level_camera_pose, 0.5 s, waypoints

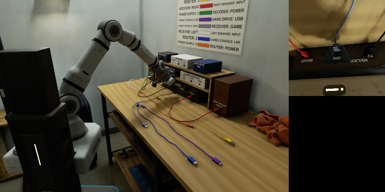R 191 445 1234, 53 81 26, -43 0 90, 19. Base. Camera 491, -1 36 93, 100 3 0
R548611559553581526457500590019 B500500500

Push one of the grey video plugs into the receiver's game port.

R548611559553581526456500590000
